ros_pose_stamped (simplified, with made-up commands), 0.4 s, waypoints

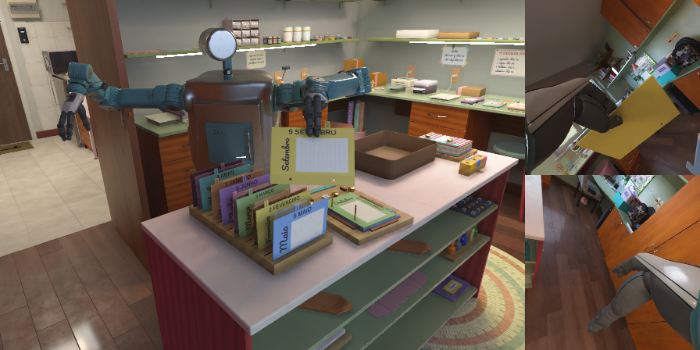R 432 -477 1049, 0 0 -100, 100 0 0, 96, tips 15 -12 123, 21 106 124, 4 106 125. L 701 363 1141, 70 6 -72, -71 -6 -70, 0, tips 15 -39 124, 21 -52 125, 4 -52 125. Base. Camera 1562 395 1385, -91 -17 -38, -17 99 -3
right_pose: {position: {x: 0.4320, y: -0.4768, z: 1.0492}, orientation: {x: 0.707, y: 0.708, z: 0.000, w: 0.000}}
right_gripper: {position: 0.0960}
right_thumb: {thumb_x: 0.0150, thumb_y: -0.0120, thumb_z: 0.1231}
right_index: {index_x: 0.0212, index_y: 0.1056, index_z: 0.1243}
right_middle: {middle_x: 0.0040, middle_y: 0.1063, middle_z: 0.1253}
left_pose: {position: {x: 0.7006, y: 0.3627, z: 1.1414}, orientation: {x: -0.682, y: 0.627, z: -0.255, w: 0.278}}
left_gripper: {position: 0.0000}
left_thumb: {thumb_x: 0.0154, thumb_y: -0.0389, thumb_z: 0.1240}
left_index: {index_x: 0.0205, index_y: -0.0522, index_z: 0.1252}
left_middle: {middle_x: 0.0041, middle_y: -0.0523, middle_z: 0.1250}
base: {forward: 0.0000, left: 0.0000, turn_left: 0.000}

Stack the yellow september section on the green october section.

right_pose: {position: {x: 0.4319, y: -0.4769, z: 1.0488}, orientation: {x: 0.707, y: 0.708, z: -0.001, w: 0.000}}
left_pose: {position: {x: 0.6968, y: 0.4056, z: 1.1369}, orientation: {x: -0.570, y: 0.688, z: -0.348, w: 0.284}}
left_thumb: {thumb_x: 0.0164, thumb_y: -0.0494, thumb_z: 0.1204}
left_index: {index_x: 0.0201, index_y: -0.0456, index_z: 0.1226}
left_middle: {middle_x: 0.0044, middle_y: -0.0486, middle_z: 0.1232}
